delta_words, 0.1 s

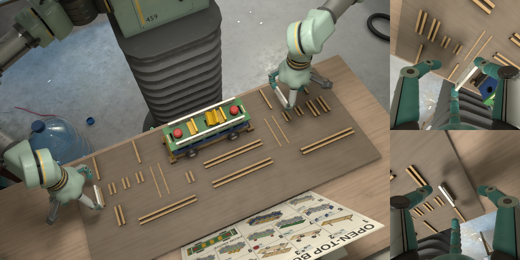R -401 823 212, 0 100 0, -79 0 62, 96, tips 0 -56 147, 48 28 147, -48 28 147. L 213 778 496, 3 100 2, -13 2 -99, 73, tips 0 50 146, 33 -19 146, -40 -24 147. Base. Camera 914, -8 89 44, 100 9 0

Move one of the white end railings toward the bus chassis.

R left 3 down 4 near 3 tipaway 0 open 1t500500500i500500500m500500500 L left 70 up 17 near 12 tipaway 0 close 14t500495500i502499500m505505499 B500500500
